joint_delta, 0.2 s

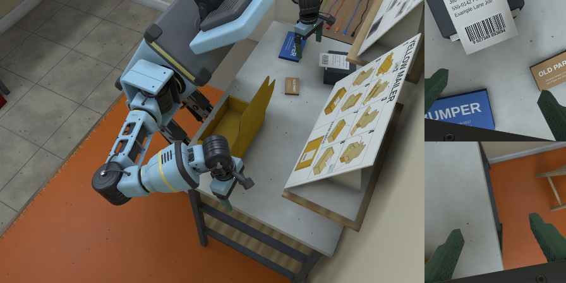R joints 126 80 -70 119 92 -97 37, 455 -408 957, 26 0 -96, 2 -100 0, 80. L joints 134 70 -80 132 97 -96 46, 417 294 939, 20 -3 -98, -29 -96 -3, 110. Torso joints 303. Base. Camera 652 -809 1951, -30 45 -84, 87 49 -4

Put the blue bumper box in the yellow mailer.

R499500500501499501501500 L474580509513519500270500 B500500500
